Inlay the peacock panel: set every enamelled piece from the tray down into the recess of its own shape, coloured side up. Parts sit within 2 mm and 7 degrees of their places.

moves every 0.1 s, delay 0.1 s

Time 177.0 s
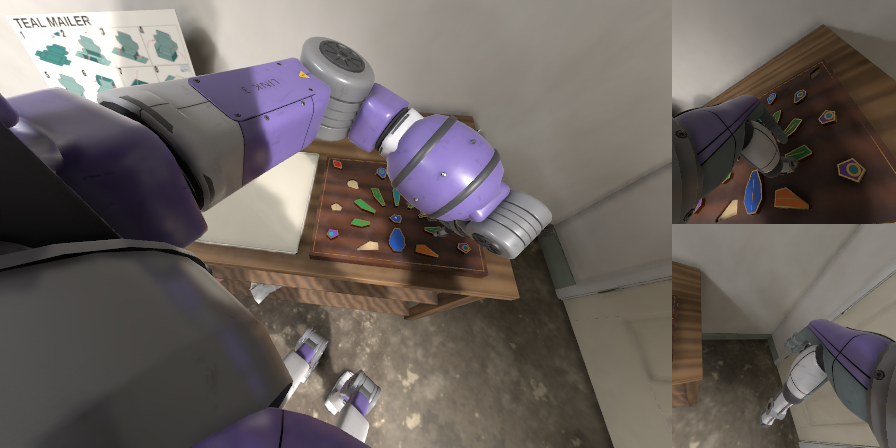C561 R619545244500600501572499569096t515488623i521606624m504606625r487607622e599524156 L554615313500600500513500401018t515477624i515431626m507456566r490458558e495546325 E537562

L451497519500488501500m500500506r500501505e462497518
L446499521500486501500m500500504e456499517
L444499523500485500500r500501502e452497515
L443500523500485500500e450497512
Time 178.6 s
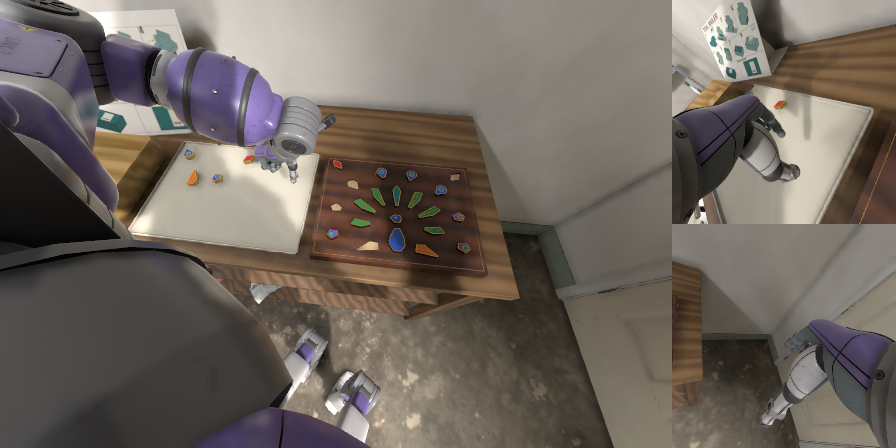C561 R619545244500600501572499569096t515488623i521606624m504606625r487607622e599524156 L461613348500600500581500442031t515485624i515421626m506457574r490460566e414535323 E537562

L444500523501486501500
L443500523501485500500
L444500522500486500500
L445500522500486500500
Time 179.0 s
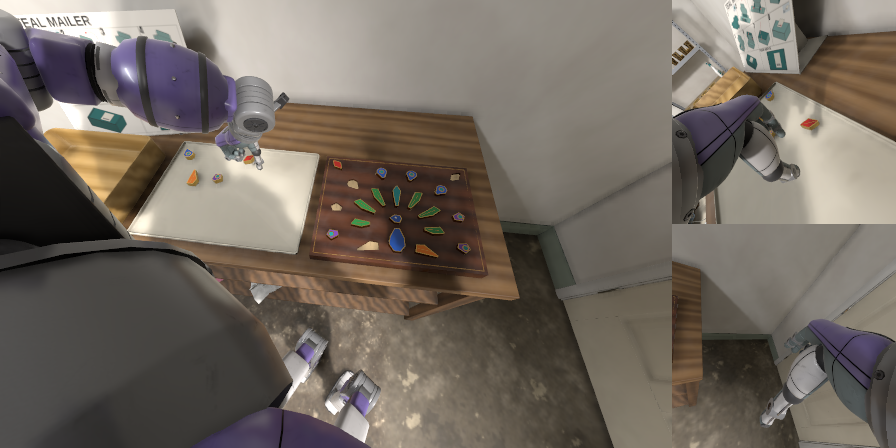C561 R619545244500600501572499569096t515488623i521606624m504606625r487607622e599524156 L437613358500600500592500460031t515485624i515421626m506457574r490460566e402531314 E537562

L444500522501486501500
L443499522501485501500
L444499522500485500500
L445501522500486500500
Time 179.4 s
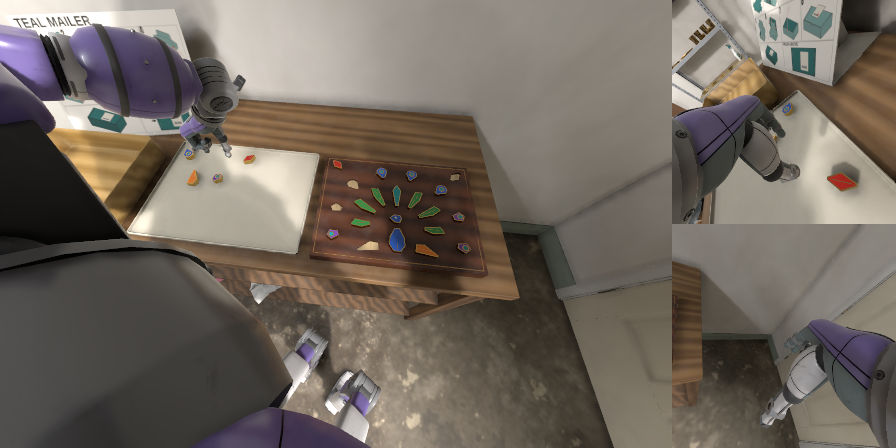C561 R619545244500600501572499569096t515488623i521606624m504606625r487607622e599524156 L413613367500600500598500481031t515485624i515421626m506457574r490460566e397529309 E537562

L452506520501488500500
L458511517501490501500
L469515512500492501500
L480516509500495501500
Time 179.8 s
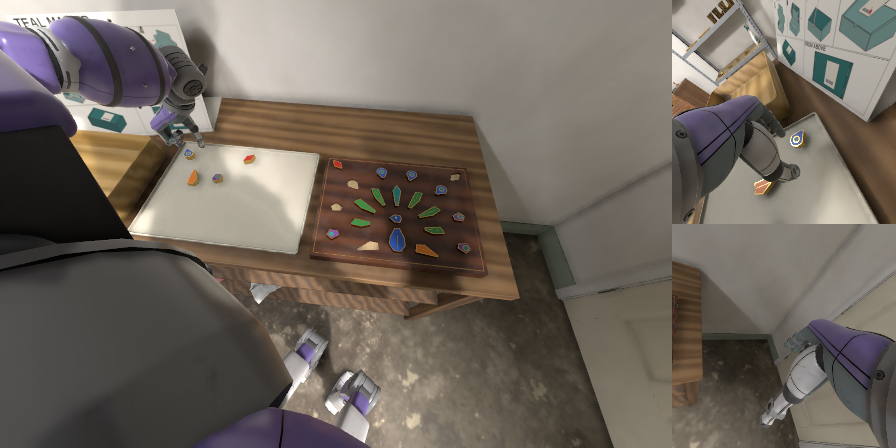C561 R619545244500600501572499569096t515488623i521606624m504606625r487607622e599524156 L391615375500600500600500499031t515485624i515421626m506457574r490460566e399531311 E537562

L488513505501497501500
L495508502
hold
L500501500500500500500
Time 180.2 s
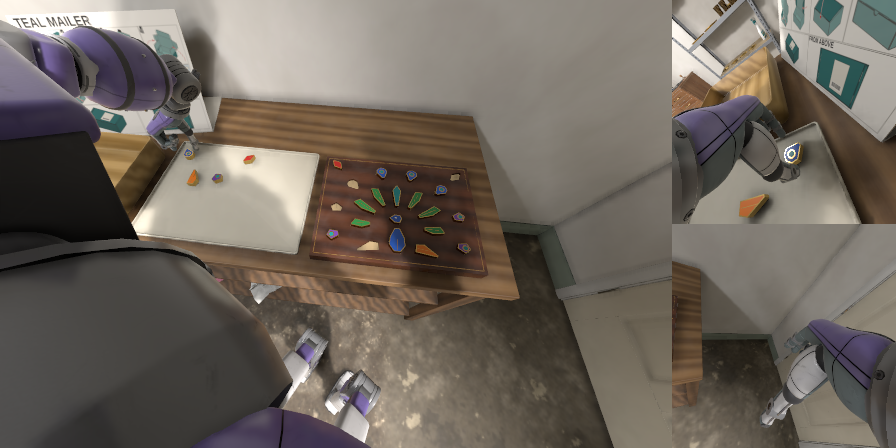C561 R619545244500600501572499569096t515488623i521606624m504606625r487607622e599524156 L385620377500600500600500505031t515485624i515421626m506457574r490460566e402533314 E537562

L500500500
hold
Lt500497500i500503500
L500502500t500495500i500505500
L500505500t500495500i500505500
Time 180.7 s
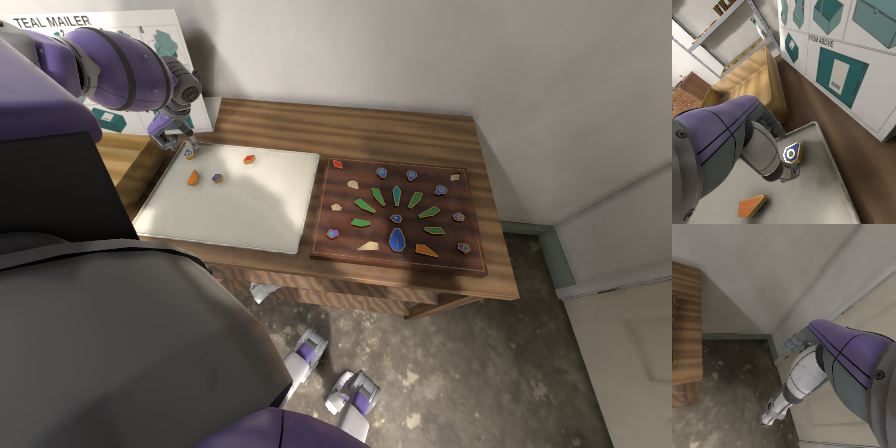C561 R619545244500600501572499569096t515488623i521606624m504606625r487607622e599524156 L385620377500600500600500505029t515484624i515423626m506457574r490460566e402534314 E537562

L500506500t500496500i500506500
L501506500t500496500i500506500
L501506500t500496500i500506500
L500506500t500496500i500506500
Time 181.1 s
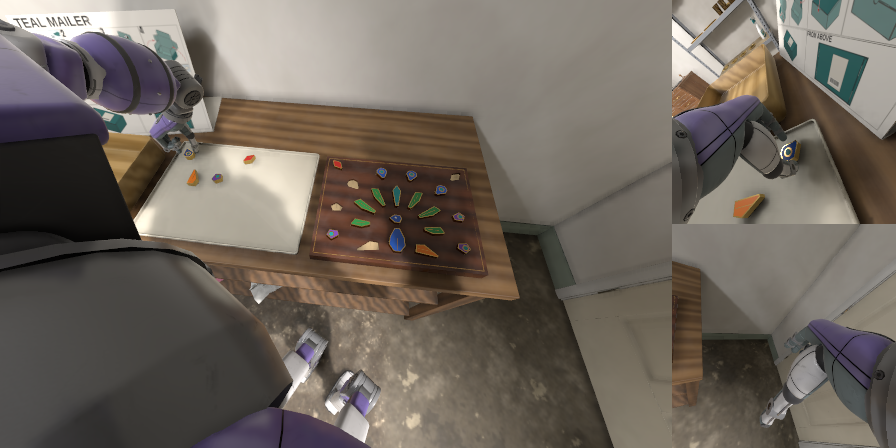C561 R619545244500600501572499569096t515488623i521606624m504606625r487607622e599524156 L385623377500600500600500505020t515478624i515430626m506457574r490460566e403534315 E537562

L499505500t500496500i500506500
L500503500t500496500i500506500
L501502500t499495500i500506500
Lt500498500i500503499
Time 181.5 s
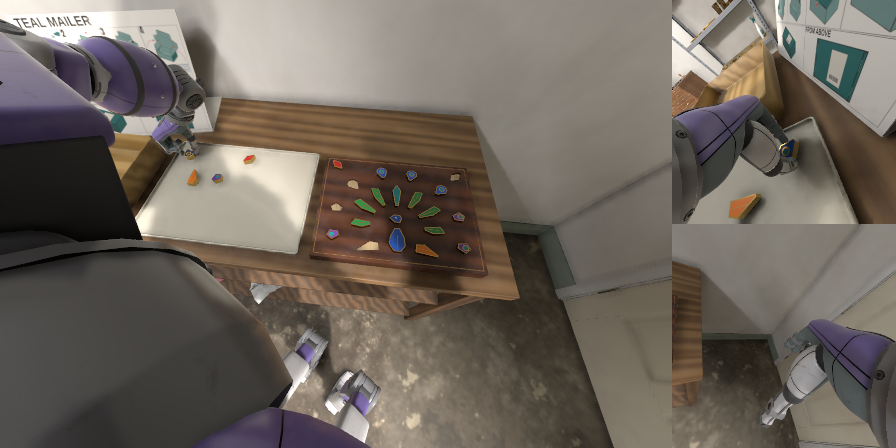C561 R619545244500600501572499569096t515488623i521606624m504606625r487607622e599524156 L385625377500600500600500505014t515475625i515435626m506457574r490460566e404535315 E537562

L500501500t500492498i501510497m500500499r500500499
Lt501485495i502516494m500500497r500500497
Lt501482494i503519493
Li503518494m500500497r500500497
Lt502481495i503518494m500500497r500500497
Lm500500497
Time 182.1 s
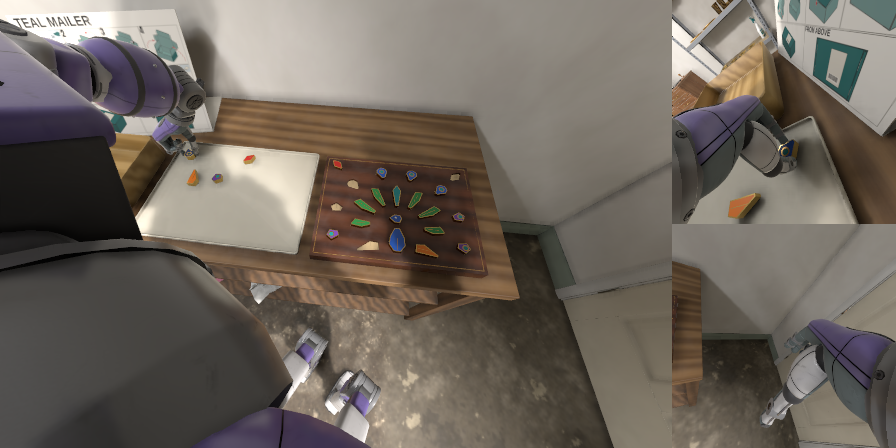C561 R619545244500600500572499569096t515488623i521606624m504606625r487607622e599524156 L385625377500600500600500505012t515474624i515437625m506456571r490460563e404535315 E537562

Lm500500497r500499497
L500495500
L500486500m500500497r500499497
L505479498500503500500
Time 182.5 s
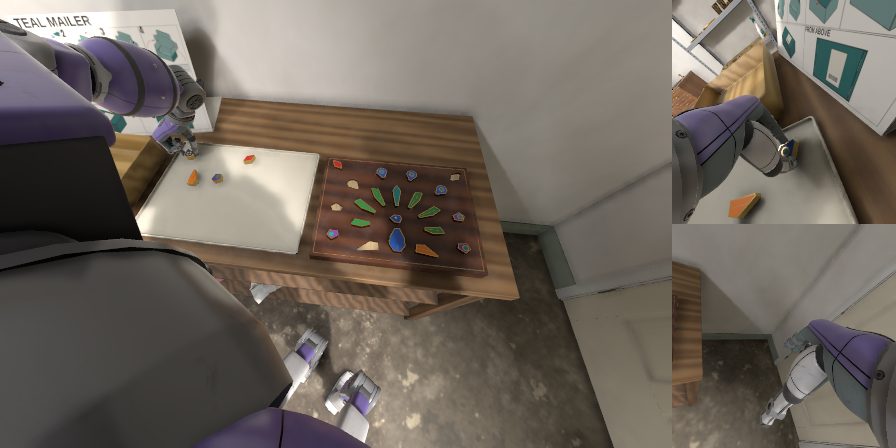C561 R619545244500600500572499569096t515488623i521606624m504606625r487607622e599524156 L385624377500600500600500505012t515473624i515437625m506456567r490459559e404535315 E537562

L513476496500509500500m500500497r500499498
L525478494500517500500
L536483491500525499500
L546489488500532500500m500499499r500499499
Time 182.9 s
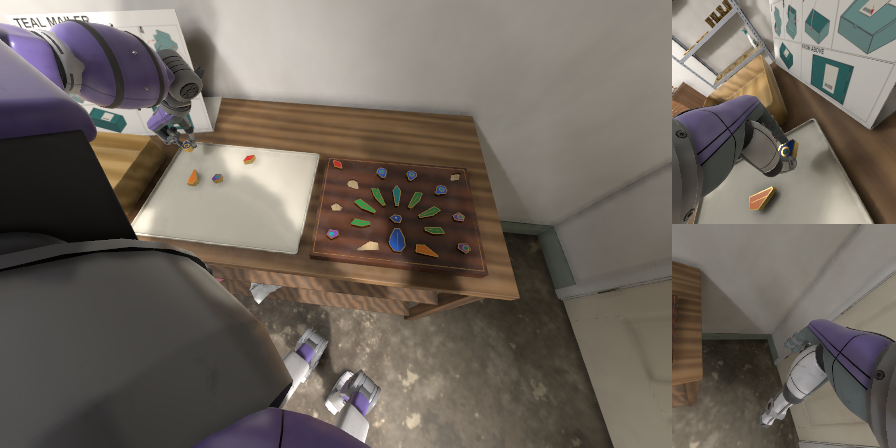C561 R619545244500600500572499569096t515488623i521606624m504606625r487607622e599524156 L391615376499600500600501491012t515473624i515437625m506456564r490458557e398530310 E537562

L553494486500536500500
L557498486499538499500
L558499485499539499500
L556500485499538500500
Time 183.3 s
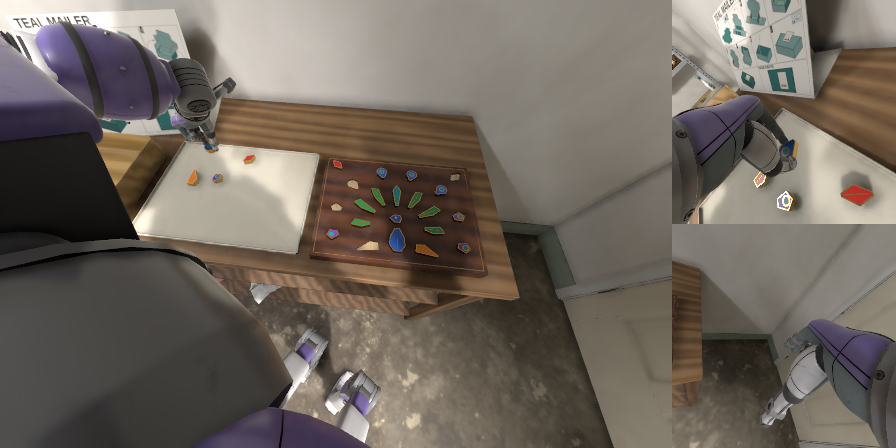C561 R619545244500600500572499569096t515488623i521606624m504606625r487607622e599524156 L413612371500600500582501443012t515473624i515437625m506455563r490457556e394527304 E537562

L556500485500538500500
L556500486500538499500
L557501485499539499500
L557501485499539499500
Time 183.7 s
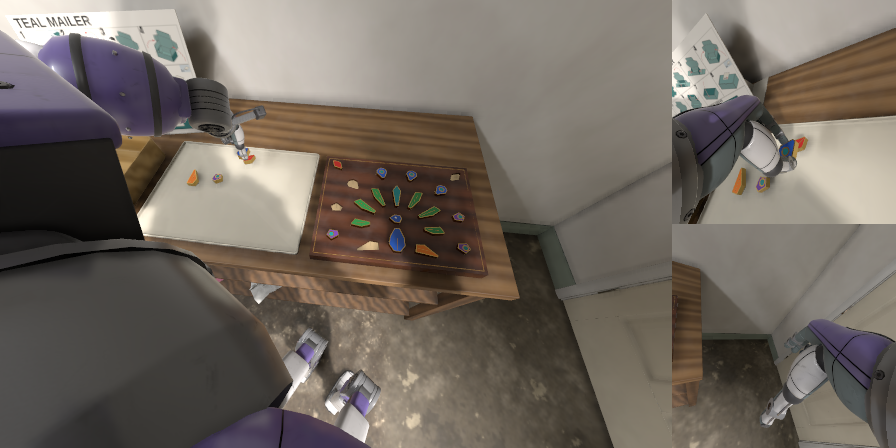C561 R619545244500600500572499569096t515488623i521606624m504606625r487607622e599524156 L437612365499600500539501408012t515473624i515437625m506455563r490457556e393526303 E537562

L557500485500539499500
L557500486500539499500
L557500486500539500500
L556500486499538500500
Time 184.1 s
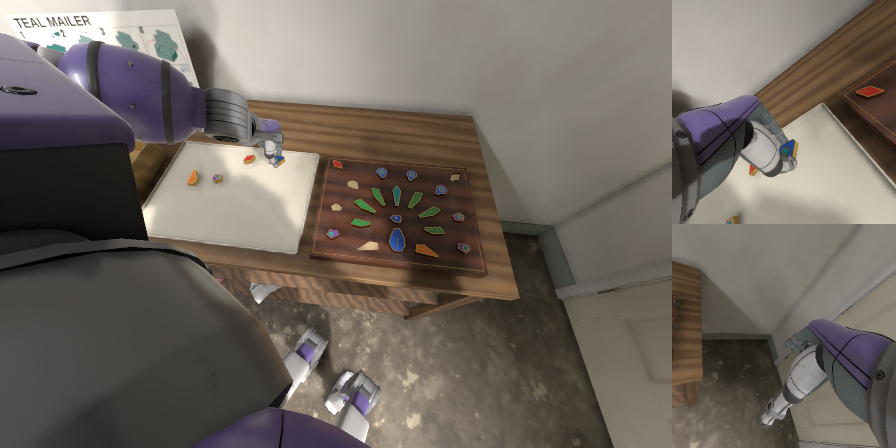C561 R619545244500600500572499569096t515488623i521606624m504606625r487607622e599524156 L458612359500600500489500401012t515473624i515437625m506455563r490457556e396528307 E537562

L556500486499538499500
L557500486500539499500e522512521
L555500486500538499500e526509523
L552501488500536500500
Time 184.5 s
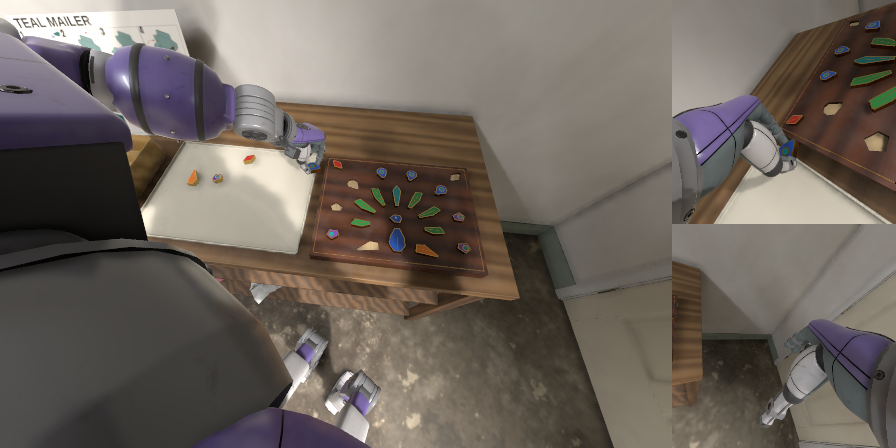C561 R619545244500600500572499569096t515488623i521606624m504606625r487607622e599524156 L483612353500600500437500423012t515473624i515437625m506455563r490457556e403533315 E537562

L547505489500532500500
L536508491500525500500
L526510493500518499500
L515508496500511499500
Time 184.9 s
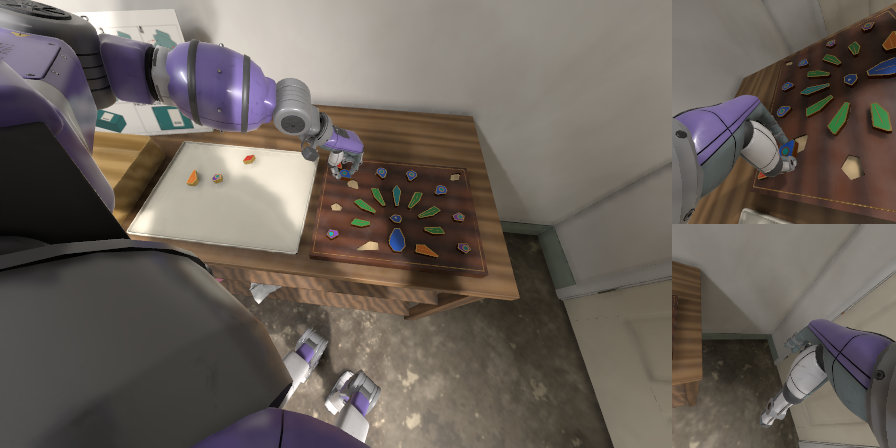C561 R619545244500600500572499569096t515488623i521606624m504606625r487607622e599524156 L504613348500600500407500462012t515473624i515437625m506455563r490457556e416537324 E537562

L506506498500506500500
L502503499
L500502500
L500502500
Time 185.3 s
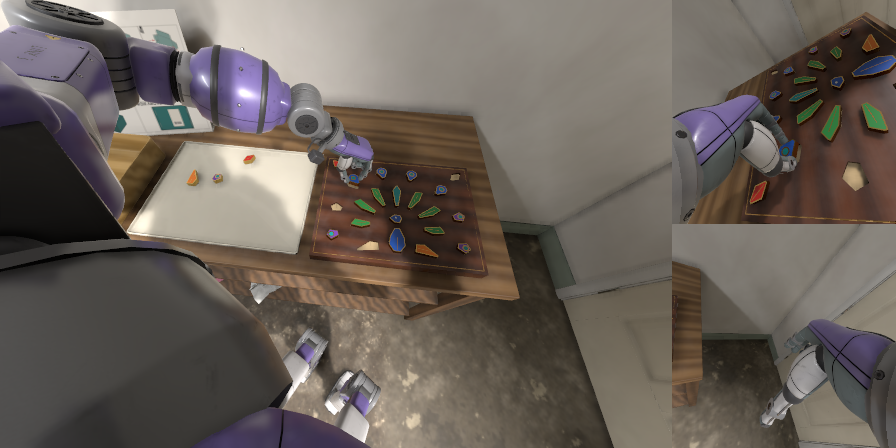C561 R619545244500600501572499569096t515488623i521606624m504606625r487607622e599524156 L510617347500600500403500477012t515473624i515437625m506455563r490457556e420539326 E537562

L500501500
hold
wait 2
L500501500500501500500
L500502500
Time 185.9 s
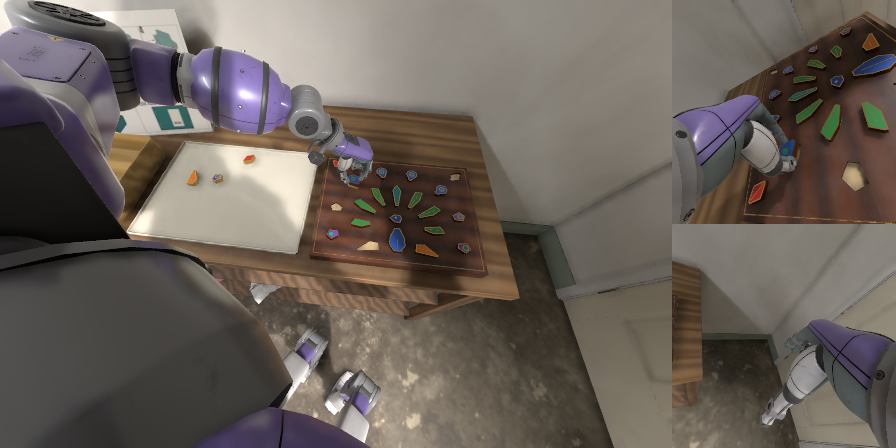C561 R619545244500600501572499569096t515488623i521606624m504606625r487607622e599524156 L510617347500600500403500477012t515473624i515437625m506455563r490457556e420539326 E537562

L500503500500501500500
L500503500
L500503500
L500502500
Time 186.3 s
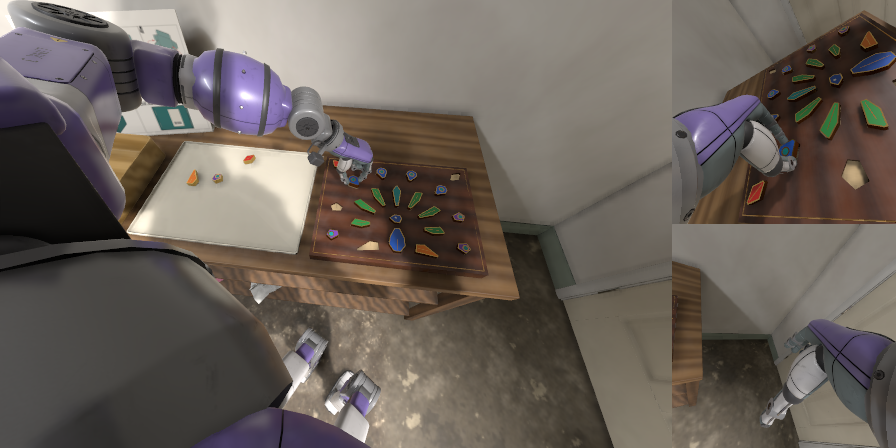C561 R619545244500600501572499569096t515488623i521606624m504606625r487607622e599524156 L510618347500600500402500478012t515473624i515437625m506455563r490457556e421539327 E537562

hold
L500501500
hold
hold
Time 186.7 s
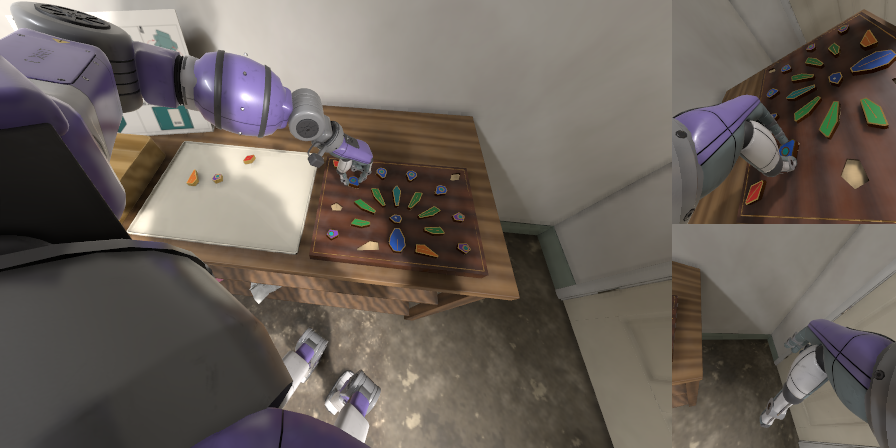C561 R619545244500600501572499569096t515488623i521606624m504606625r487607622e599524156 L510619347500600500402500478012t515473624i515437625m506455563r490457556e421540327 E537562

Lt501487497i502513496
L500500500t500496499i500504499
Lt500501500i500499500
L500498500t500501500i500499500
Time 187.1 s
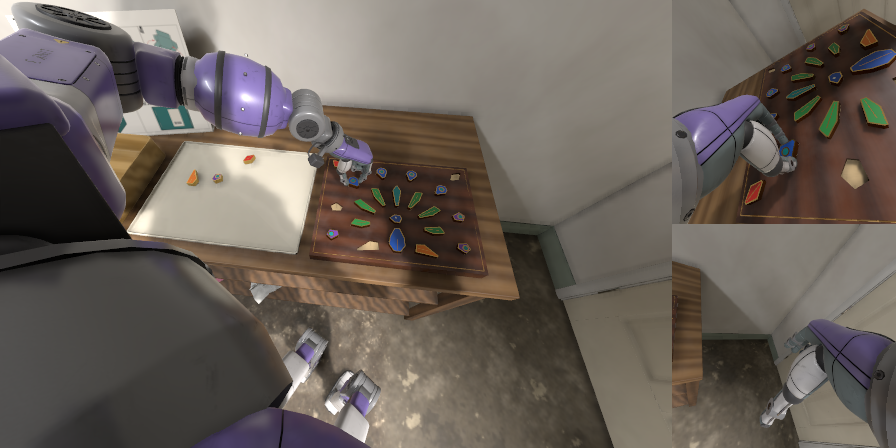C561 R619545244500600501572499569096t515488623i521606624m504606625r487607622e599524156 L510619347500600500402500478013t515474624i515437625m506455563r490457556e421540327 E537562

L500493500t500502500i500498500
L498488500500501500500t500502500i500498500
L490488501500504500500t500506500i500492500m500500502r500501503
L481490502500509500500t500509500i500489500m500503504r500502506
